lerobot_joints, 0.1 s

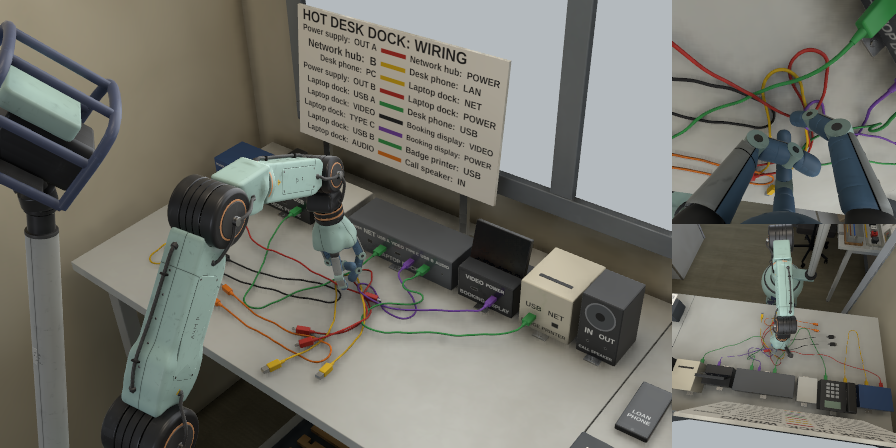R joints -10 16 87 -12 64 98, 525 50 41, 3 -14 -99, 13 -98 14, 24, tips 0 29 102, 13 8 146, -14 8 146. Torso joints 41. Base. Camera -495 -911 1179, 59 56 -58, 65 -75 -7
{"j1.pos": -10.2, "j2.pos": 15.6, "j3.pos": 87.0, "j4.pos": -12.0, "j5.pos": 64.2, "j6.pos": 97.5, "grip.pos": 17, "thumb_x.pos": 0.0, "thumb_y.pos": 28.6, "thumb_z.pos": 102.1, "index_x.pos": 13.4, "index_y.pos": 8.1, "index_z.pos": 146.2, "middle_x.pos": -13.5, "middle_y.pos": 7.7, "middle_z.pos": 146.2, "t1.pos": 41.3, "forward.pos": 0.0, "left.pos": 0.0, "turn_left.pos": 0.0}

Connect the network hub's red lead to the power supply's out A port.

{"j1.pos": -10.0, "j2.pos": 15.8, "j3.pos": 87.1, "j4.pos": -12.0, "j5.pos": 64.0, "j6.pos": 97.9, "grip.pos": 17, "thumb_x.pos": 0.0, "thumb_y.pos": 28.8, "thumb_z.pos": 102.7, "index_x.pos": 13.2, "index_y.pos": 8.1, "index_z.pos": 146.3, "middle_x.pos": -13.5, "middle_y.pos": 7.6, "middle_z.pos": 146.2, "t1.pos": 41.3, "forward.pos": 0.0, "left.pos": 0.0, "turn_left.pos": 0.0}
